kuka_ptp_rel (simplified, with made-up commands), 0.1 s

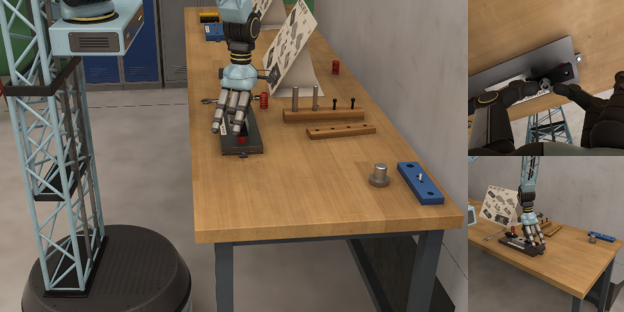R joints 46 50 38 133 96 -33 -9, 495 -113 74, -2 -7 -100, -30 -95 8, 24, tips 0 -25 157, 30 124 157, 0 22 160, -30 125 157. Torso joints 678. Base. Camera 517 -1674 775, -2 88 -47, 100 2 -1

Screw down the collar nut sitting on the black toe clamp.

PTP_REL {A1 0.72, A2 0.22, A3 0.57, A4 0.32, A5 -1.37, A6 -0.13, A7 -8.80}
GRIP(23.9)
